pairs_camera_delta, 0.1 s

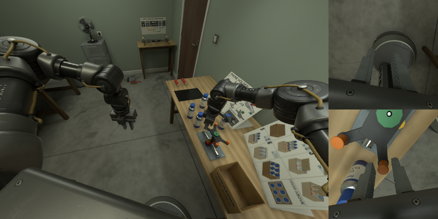R 274 105 718, 0 70 72, -49 63 -61, 27. L -190 93 593, 0 71 71, 100 7 -6, 27. Base. Camera 733, 0 -70 -71

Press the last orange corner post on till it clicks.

R: position x=+0 y=-6 z=-5 | L: position x=+0 y=+0 z=+0 | base forward=+0 left=+0 turn_left=+0.0
